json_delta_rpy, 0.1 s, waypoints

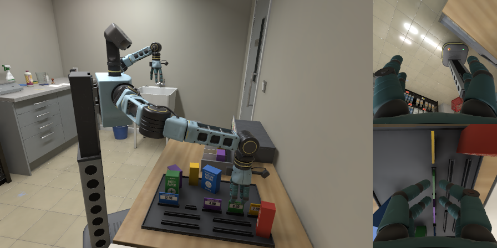R 372 -649 934, 0 0 -100, -54 -84 0, 14, tips 19 -15 131, 19 14 131, -19 15 131, -19 -15 131. L 381 359 1221, 0 0 -100, 0 -100 0, 112, tips 19 66 131, 19 -66 131, -19 -66 131, -19 66 131. Base. Camera -73 -1109 1431, 41 85 -34, 90 -42 4

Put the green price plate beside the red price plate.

{"right": {"position": {"x": 0.8, "y": 2.1, "z": 0.1}, "grip": 0.13, "thumb": {"thumb_x": 0.0, "thumb_y": 0.4, "thumb_z": 0.5}, "index": {"index_x": 0.0, "index_y": 0.5, "index_z": -0.1}, "middle": {"middle_x": 0.0, "middle_y": 0.0, "middle_z": -0.8}, "ring": {"ring_x": 0.0, "ring_y": -0.1, "ring_z": -0.8}}, "left": {"position": {"x": 0.1, "y": -0.2, "z": 0.0}, "rotation": {"roll": -0.1, "pitch": 0.0, "yaw": 0.0}}, "base": {"forward": 0.3, "left": 0.0, "turn_left": 0.1}}
